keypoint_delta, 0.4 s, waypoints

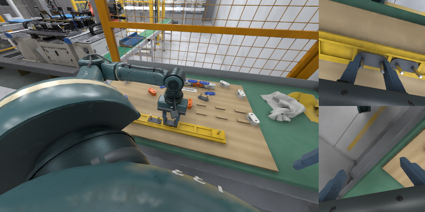R 366 281 49, 0 100 0, -64 0 77, 110. L 51 403 324, 0 100 0, -97 0 26, 45. Base. Head 50 44. Camera 459, 0 70 72, 100 0 0

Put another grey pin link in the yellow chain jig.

R500500500 L500508500510499497490499502 B500500500
